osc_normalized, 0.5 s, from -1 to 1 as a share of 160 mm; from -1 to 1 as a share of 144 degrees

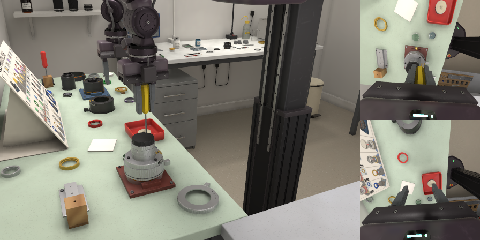R 386 -200 182, 1 0 -100, -100 1 -1, 62. L 387 64 180, -1 0 -100, -100 -5 1, 20. Base. Camera 611 774 471, -38 -84 -40, -91 41 1

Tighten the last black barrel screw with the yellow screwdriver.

[0.000, 0.000, 0.000, 0.000, 0.000, 0.000, -0.13, 0.017, 0.017, -0.008, 0.000, -0.003, 0.445, 1.00, 0.000, 0.000, 0.000]
